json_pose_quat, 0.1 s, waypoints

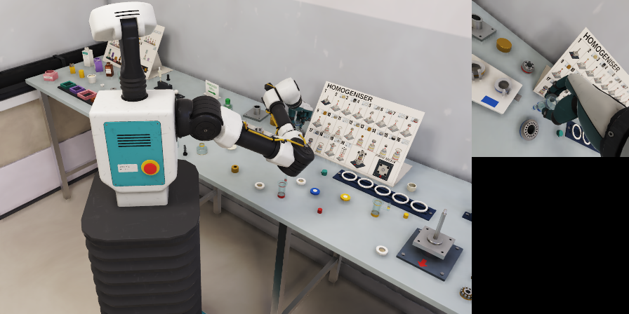R 451 -557 153, 1 0 -100, 70 -72 1, 20, tips 15 28 124, 23 62 125, 6 63 125, -10 43 56, -22 42 51. Base. Camera -1075 -166 1017, 83 -8 -55, -9 -100 2
{"arm": {"position": [0.451, -0.557, 0.153], "rotation": [0.002, 0.927, 0.375, 0.002], "gripper": 0.020, "thumb": [0.015, 0.028, 0.124], "index": [0.023, 0.062, 0.125], "middle": [0.006, 0.063, 0.125], "ring": [-0.010, 0.043, 0.056], "little": [-0.022, 0.042, 0.051]}, "base": [0.000, 0.000, 0.000]}

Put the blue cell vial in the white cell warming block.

{"arm": {"position": [0.452, -0.557, 0.153], "rotation": [0.001, 0.928, 0.372, 0.001], "gripper": 0.005, "thumb": [0.016, 0.038, 0.122], "index": [0.023, 0.058, 0.124], "middle": [0.006, 0.058, 0.123], "ring": [-0.010, 0.044, 0.055]}, "base": [-0.020, -0.041, 0.146]}
